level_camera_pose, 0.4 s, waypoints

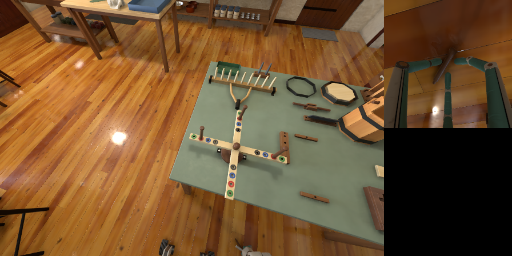R 383 1458 -248, 0 100 0, -86 0 -51, 33, tips 0 -23 200, 20 11 199, -20 11 199. Base. Camera 1488, -1 86 52, 100 1 0
R596865188500600500414500449033t500500500i500500500m500500500 B500500500

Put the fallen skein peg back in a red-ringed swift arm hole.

R596869188500600500414500448033t500500499
